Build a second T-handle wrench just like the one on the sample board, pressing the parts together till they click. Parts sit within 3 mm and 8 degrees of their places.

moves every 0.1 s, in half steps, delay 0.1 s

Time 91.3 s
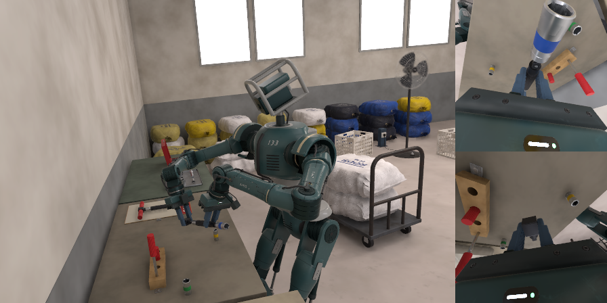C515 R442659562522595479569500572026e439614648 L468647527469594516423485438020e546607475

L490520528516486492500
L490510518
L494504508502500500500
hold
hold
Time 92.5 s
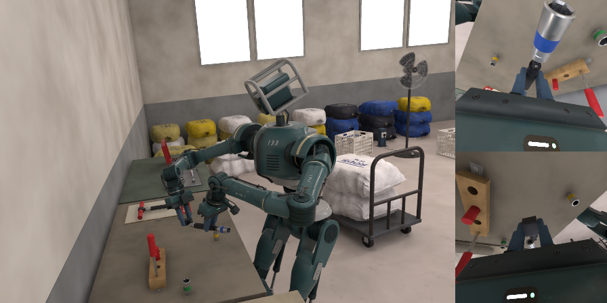C515 R442659562522595478569501572026e439614648 L467652533473593526431500428020e543612477

R496500486496500504500
R500498484496502504500
R504498484
R508500486498500502500
R510502488
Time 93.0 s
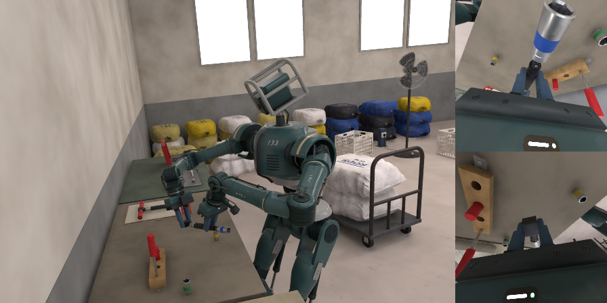C515 R442659558520595476570504571026e439615646 L467652533473593526431500428020e543612477

R512502488 L500498500
R512500488
R510498490
R508496492
R508494494
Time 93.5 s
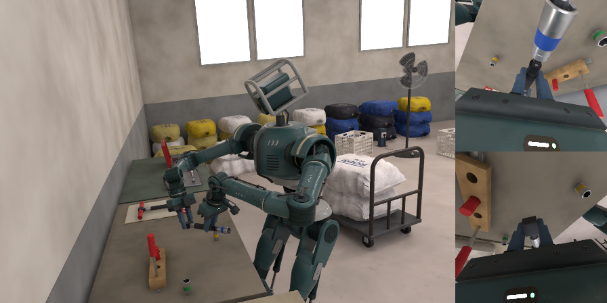C515 R444659555519595475570504572026e439615643 L467652533473593526431500428020e543612477

R506494498
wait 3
R504498498 L498498502
R506498496 L496498502
R508496494 L494500506
R512496490 L490500510
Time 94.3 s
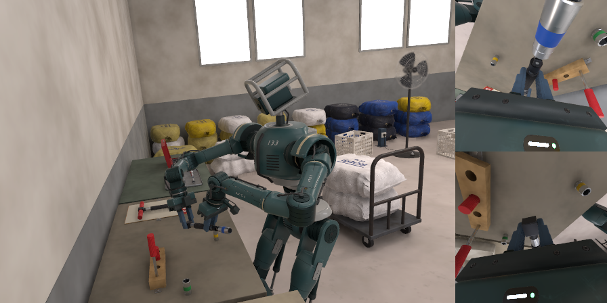C515 R445659555519595476570504571026e439615642 L467652533474593526431500428020e543611477

R516494486 L488502512
R522492482 L484502516
R526490480 L482504518
R530490478 L480504522
R532488476 L480504524
